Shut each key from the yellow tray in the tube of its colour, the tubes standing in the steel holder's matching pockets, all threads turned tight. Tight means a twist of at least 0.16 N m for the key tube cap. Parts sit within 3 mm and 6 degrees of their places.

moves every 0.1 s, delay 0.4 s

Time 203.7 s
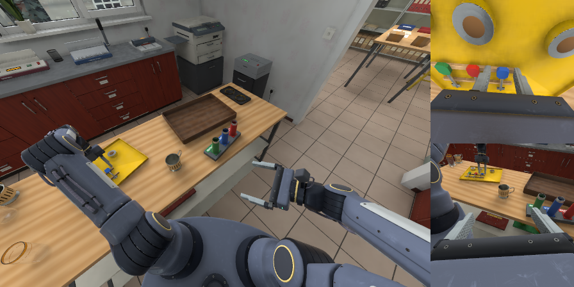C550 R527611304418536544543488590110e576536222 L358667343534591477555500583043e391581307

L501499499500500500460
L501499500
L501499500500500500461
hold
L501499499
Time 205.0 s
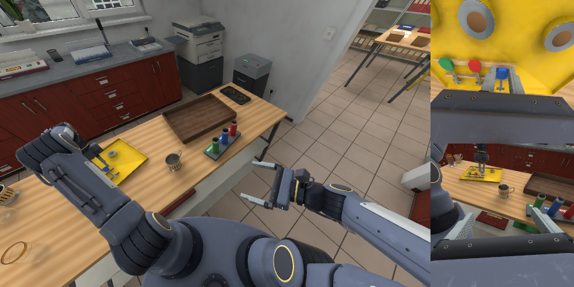C550 R527611304418536544543488590110e576536222 L358662343531593479555500583023e392577306

L546459513509501511500
L552467515509501510500
L556471516509501510500
L557474516508500510500
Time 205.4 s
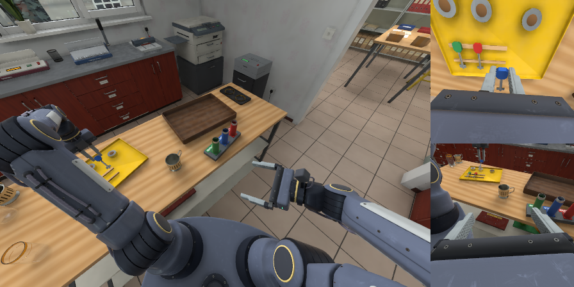C550 R527611304418536544543488590110e576536222 L363638346513599493557498582023e402556297

L559477516507500509500
L558480516507501509500
L559482516507501509500
L561483516507501509500
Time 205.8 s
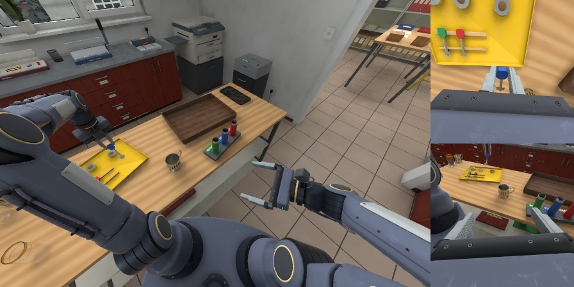C550 R527611304418536544543488590110e576536222 L384625352498600505558497581023e416541284

L560485516507501509500
L559487516508501509500
L560489517508500510500
L561490517508500510500e507504525
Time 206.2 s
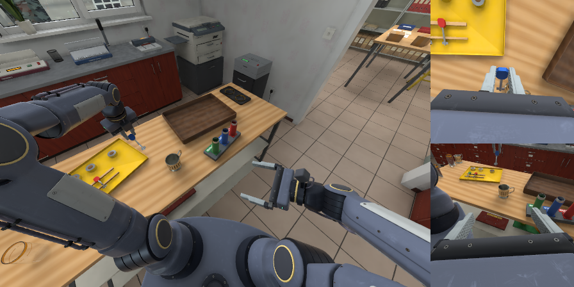C550 R527611304418536544543488590110e576536222 L409617359484598515559497580023e422536276

L561492517508501511500
L560494516509501511500
L562495516509500512500
L562497517509500512500
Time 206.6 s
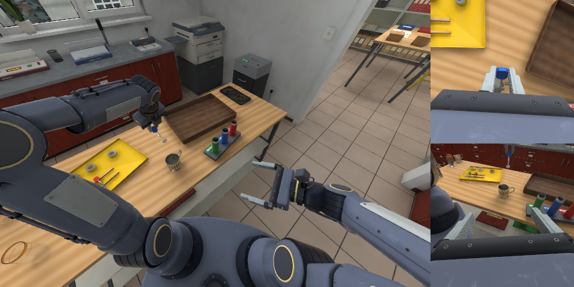C550 R527611304418536544543488590110e575536222 L434612366470592526560497580023e425536279

L562499517510501512500
L560500516510501512500
L560501516510500513500
L560502516509500513500
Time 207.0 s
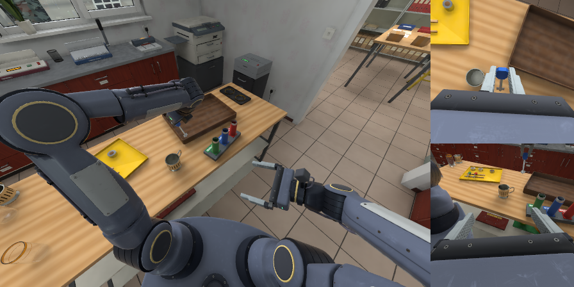C550 R527611304418536544543488590110e575536222 L459610373456582536561498579023e433538293

L558502515509501512500e561526524
L556503514509501512500e561530519
L553505513509501512500e561533513
L545509511509501512500e556533508
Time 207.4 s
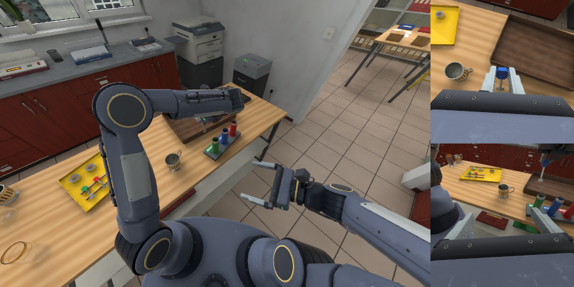C550 R527611304418536544543488590110e575536222 L484610380443567547562498578023e454544309

L530513508508501510500
L515513504505501506500
hold
L500501500501500501500
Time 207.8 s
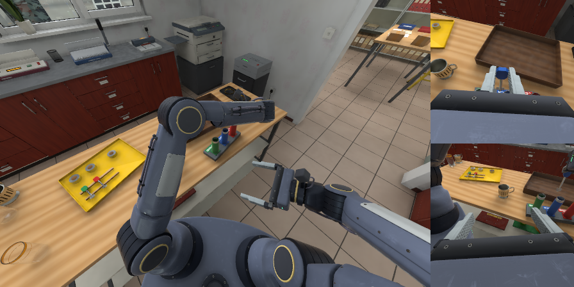C550 R526611304418536544543488590110e575536222 L507612386433550554563500578023e479556317

hold
L499500499500500500500
hold
hold
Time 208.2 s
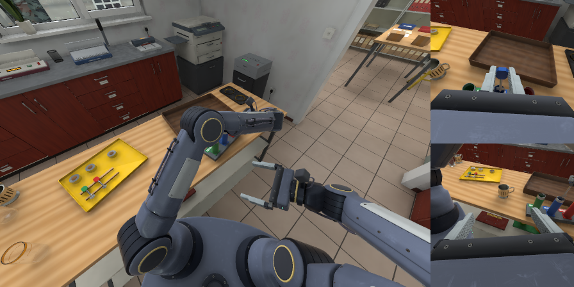C550 R526611304418536544543488590110e575536222 L513616388429541558563500577023e491564318

L497505499
L496511499
L497515499
L499516499
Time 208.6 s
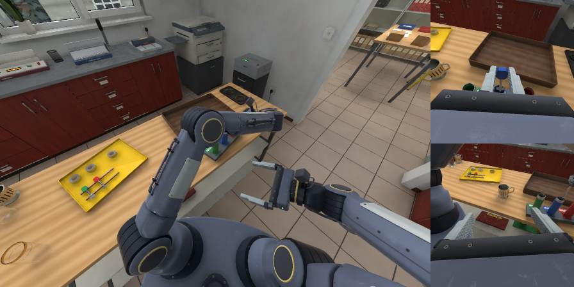C550 R526611304418536544543488590110e575536222 L513616388429541558563500577023e491564318

L499521499
L499527499
L499527499
L499522499
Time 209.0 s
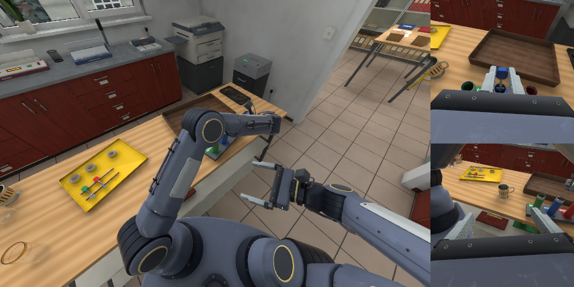C550 R526611304418536544543488590110e575536222 L513621388429541558563500577023e491565319

L499516499500500499500
L499514499
hold
L499502499
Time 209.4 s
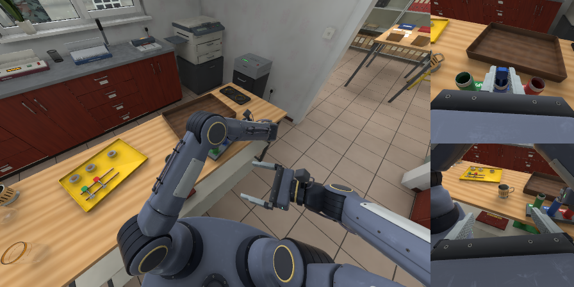C550 R526611304418536544543488590110e575536222 L513632388429541558563500577023e493570321

hold
hold
hold
hold
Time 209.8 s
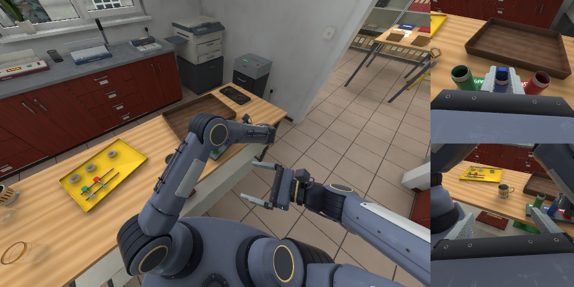C550 R526611304418536544543488590110e575536222 L513636388429541558563500577023e495572322

L498499499e497502503
L497500499
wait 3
L500499500
L500499501
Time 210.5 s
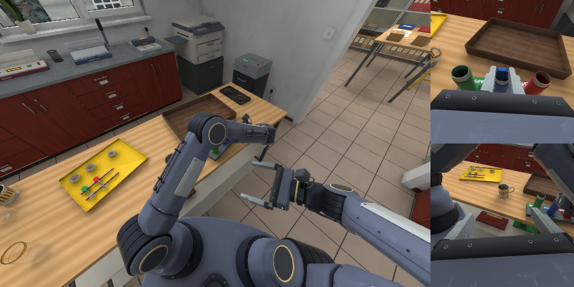C550 R526611304418536544543488590110e575536222 L512636388429541558563500577023e494572323

L500499501
hold
hold
hold
L499499499500500500512
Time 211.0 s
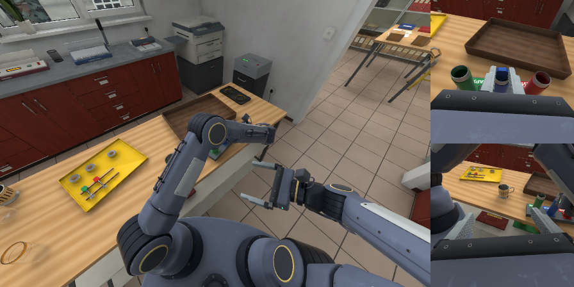C550 R526611304418536544543488590110e575536222 L513636388429541558563500577023e494573323

hold
hold
hold
hold
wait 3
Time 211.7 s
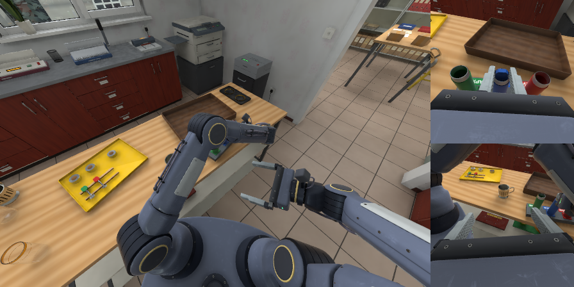C550 R526611304418536544543488590110e575536222 L513636388429541558563500577034e494573323

L499492499498501500500
L500478499494502499500
L488471495486506498500
L467475489477513499500
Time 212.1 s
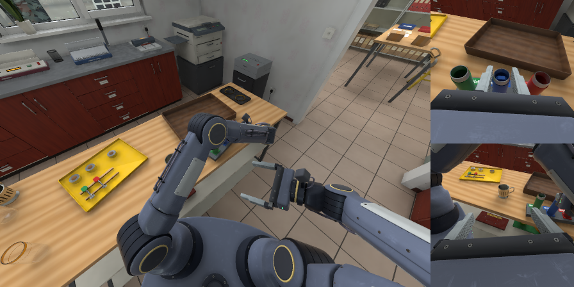C550 R526611304418536544543488590110e575536222 L513636388429541558563500577035e494573323

L448485483473518500500
L440492480473520500500
L440498479476521501500e426468483
L438500479478522501500
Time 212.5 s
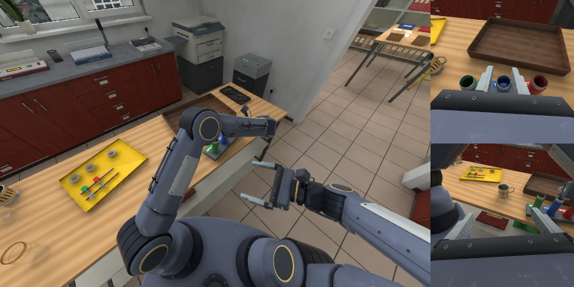C550 R526611304418536544543488590110e575536222 L510628387434550556568509573035e489567321

L438500479480522500500
L438500479481523500500
L440501479483524500500
L438502479484525500500
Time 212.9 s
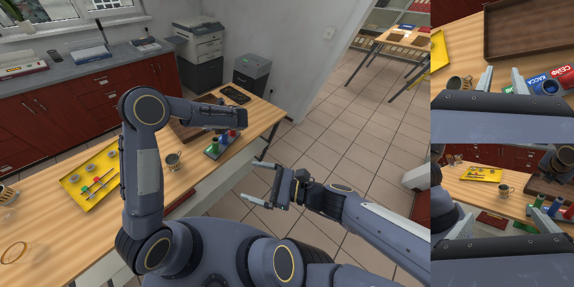C550 R527611304418536544543488590110e575536222 L486626379449569551585532542035e460550316

L439502479485525500500
L441502479485525501500
L444503480486525501500
L445504481488525500500
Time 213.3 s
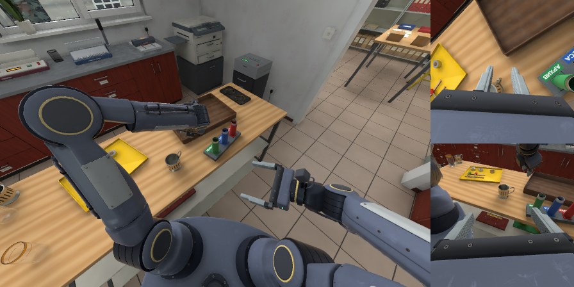C550 R527611304418536544543488590110e575536222 L461626371466582546593538502035e434541300

L445504481489525500503
L447504481489524500500
L448506481489524500500
L446507480489526500500
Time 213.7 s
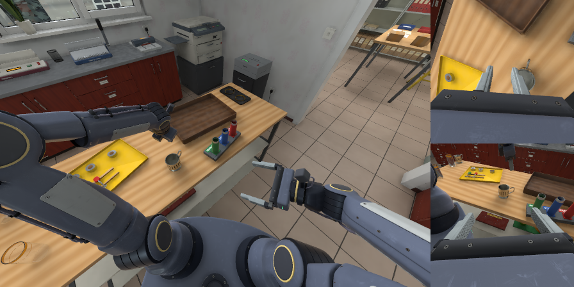C550 R527611304418536544543488590110e575536222 L437628363481590538586534463035e423537280

L443508479489527499504
L441509478490528498500
L441510478490529498500
L440511478490530498500
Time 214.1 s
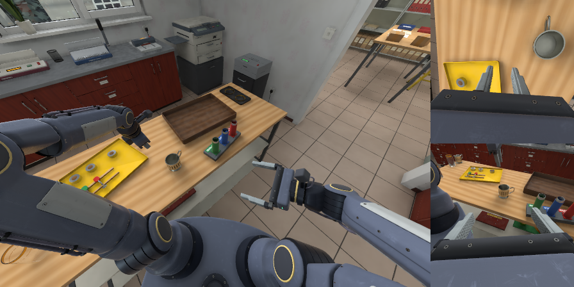C550 R527611304418536544543488590110e575536222 L415630356494596528569525431038e422535271

L442513478490529497503e471520520
L443514478491529495500
L444516478492529494500
L446519479493530492500
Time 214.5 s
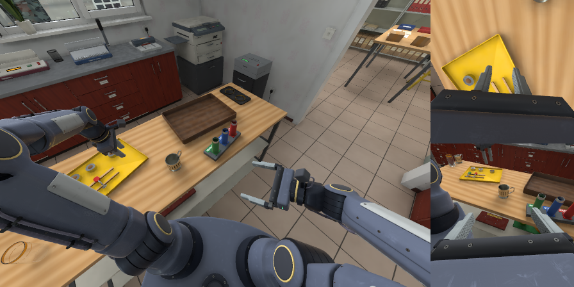C550 R527611304418536544543488590110e576536222 L391634347506599514536511407039e418538275

L450522480494530491500
L457529482495530489500
L466536486496530487500
L480537491497525487500
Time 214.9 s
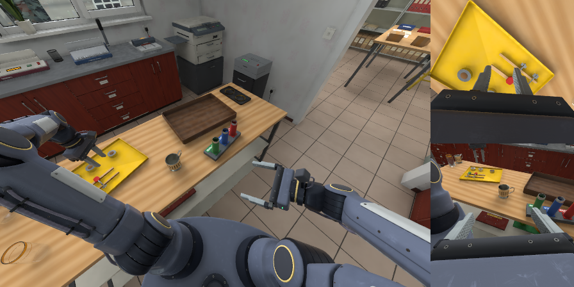C550 R527611304418536544543488590110e576536222 L367640338516599497496498400042e405548284

L493533495499518489500
L501521498500510494500
hold
hold
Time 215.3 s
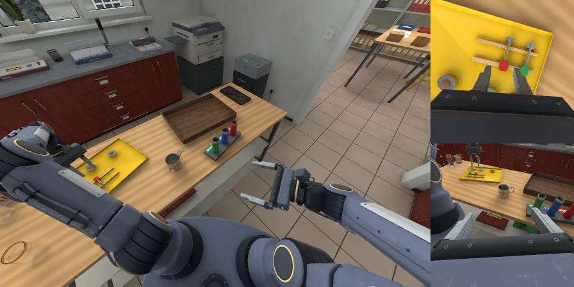C550 R527611304418536544543488590110e576536222 L351653332529594481455496411042e390567292

hold
hold
hold
hold
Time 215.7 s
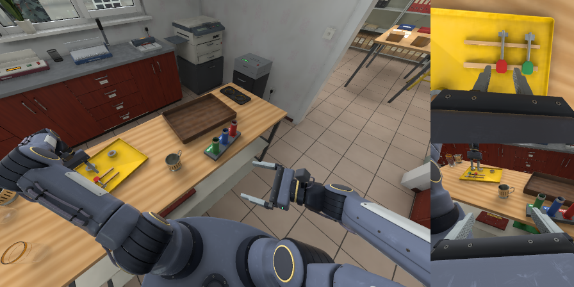C550 R527611304418536544543488590110e576536222 L350661331534591477444500417042e384578296

L502499499
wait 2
L502506499
L502512499
L502514499
L500512499
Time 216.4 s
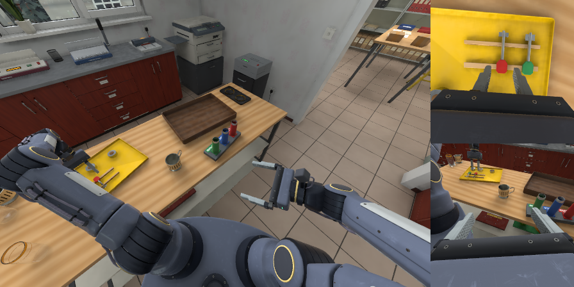C550 R527611304418536544543488590110e576536222 L350661331534591477444500417042e385578295

L500507499
hold
hold
hold
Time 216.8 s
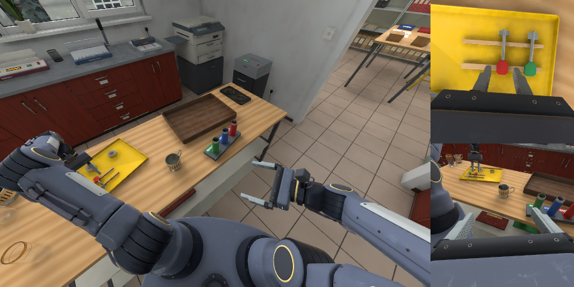C550 R527611304418536544543488590110e576536222 L351665331534591477444500417042e384580296

L501499499500500500460
L501499499500500500460
L501499499500500500460
hold
L501499499500500500461
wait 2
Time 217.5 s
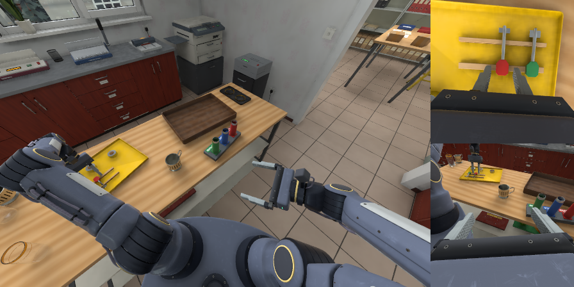C550 R527611304418536544543488590110e576536222 L351667331534591477444500417042e383581296

hold
L501491500501500501500
L500477500502500503500
L500459501505500506500
L499445501508500510500
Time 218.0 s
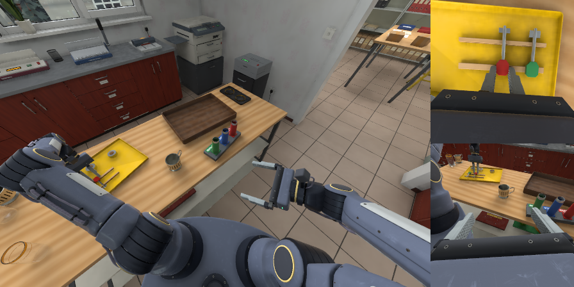C550 R527611304418536544543488590110e576536222 L351667331534591477444500417023e383581296

L507439505510500513500
L521444511511501513500
L535451517511501513500
L544461520509501511500
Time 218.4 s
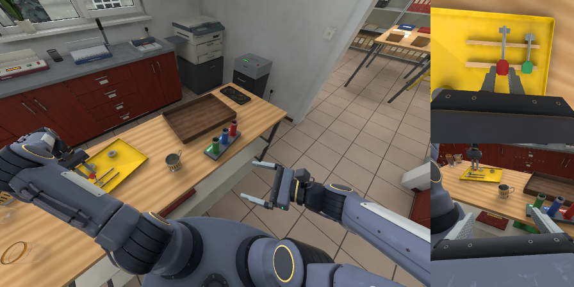C550 R527611304418536544543488590110e576536222 L351656331528594481444500417023e386574294

L551467522508501510500
L554472523508501509500
L556475524507500509500
L556478524507500508500
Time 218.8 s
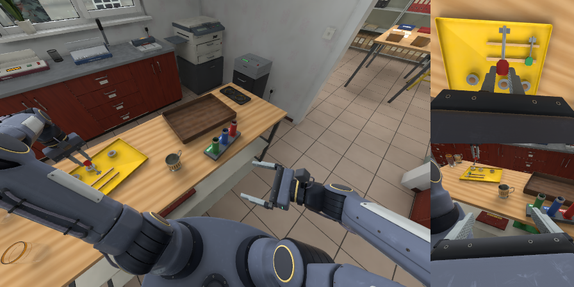C550 R527611304418536544543488590110e576536222 L360634336509599496443502418023e400552284

L557480525507501508500
L558482525507501508500
L558484524507501508500
L558485524507500508500
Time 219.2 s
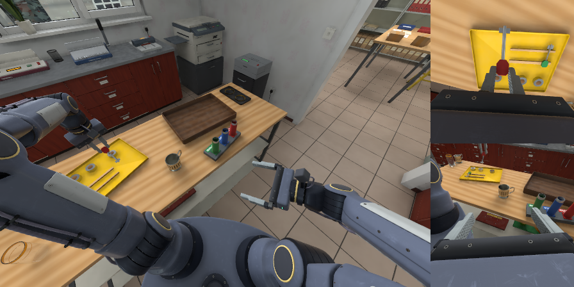C550 R527611304418536544543488590110e575536222 L382623346496600506442503419023e414540276

L558486524507500509500
L558488524506501509500
L560490524507501509500
L560491524507500509500
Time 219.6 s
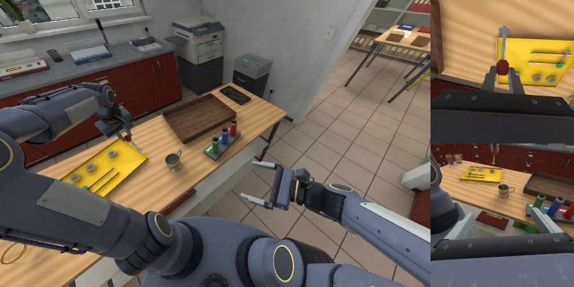C550 R527611304418536544543488590110e575536222 L406616357484597517440504420023e420536272

L561492524508500509500e504510542
L561493524508500509500
L559495523508501509500
L560497523507501510500
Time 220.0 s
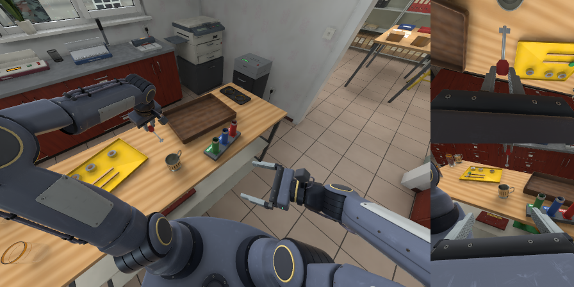C550 R527611304418536544543488590110e575536222 L430612367471592525439503421023e421537279

L560498523507500510500
L560499523508500510500
L560499522508501510500
L560500521508501510500
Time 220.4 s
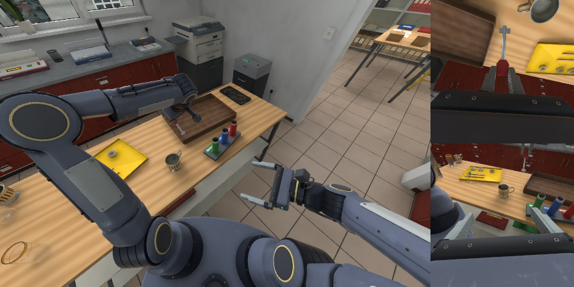C550 R527611304418536544543488590110e575536222 L455610377459584535438503421023e425542297

L560500522508501510500
L559501522508501510500e564530523
L556501521508501510500
L555502520508500510500
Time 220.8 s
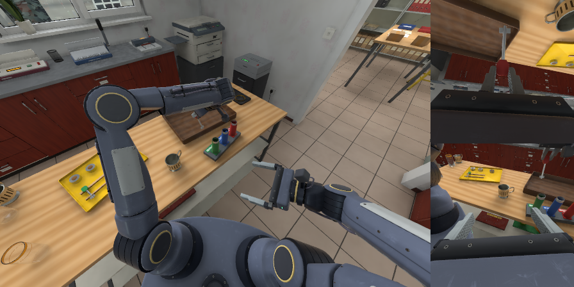C550 R527611304418536544543488590110e575536222 L480609386448574543438502422023e444549315

L553502519508500510500
L546504517507501509500
L540505516506501509500
L530509512506501508500
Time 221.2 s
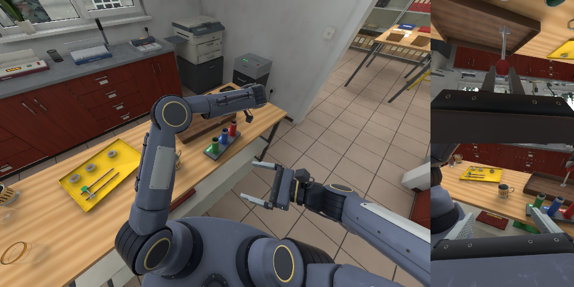C550 R527611304418536544543488590110e575536222 L504610395438560551437501422023e470561325

L520513508505501507500
L508510505503501504500
hold
hold
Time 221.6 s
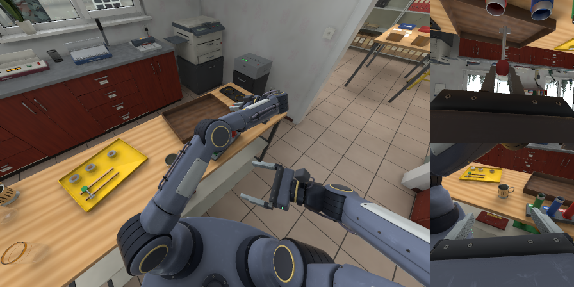C550 R526611304418536544543488590110e575536222 L523612402431547555437500422023e497579324

hold
hold
hold
L498499499501500500500
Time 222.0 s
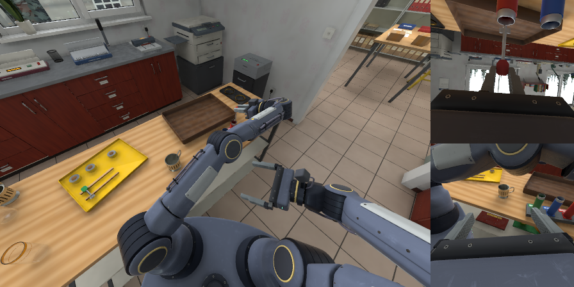C550 R526611304418536544543488590110e575536222 L527615404430541558437500423023e506590322

L497500499
hold
L498499499
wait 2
L498505499
